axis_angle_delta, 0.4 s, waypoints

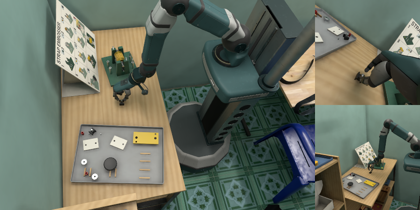R 545 -4 47, 7 9 -99, 98 -18 5, 9, tips 15 30 125, 15 64 126, 7 43 74. Base. Camera 580 617 1083, -17 -46 -87, -97 21 8

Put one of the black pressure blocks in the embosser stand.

position: 0.0 0.2 -0.8; rotation: 0.13 -0.71 0.69 0.1; gripper: 0.7; thumb: 0.0 0.3 0.0; index: 0.0 -0.3 0.0; middle: 0.0 0.0 -0.1
